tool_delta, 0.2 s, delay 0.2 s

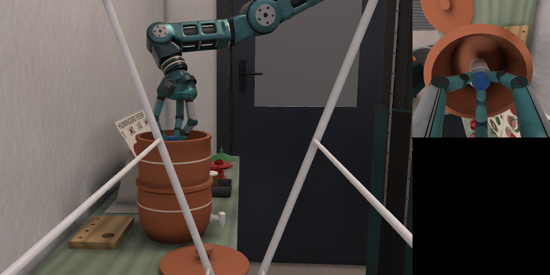R -80 169 1022, -9 100 -1, -78 -7 62, 27, tips 0 -22 152, 19 11 153, -19 11 152. Base. Camera 418, 0 17 99, 100 1 0

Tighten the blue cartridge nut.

R499501500502490606485t500510496i483492491m516492492
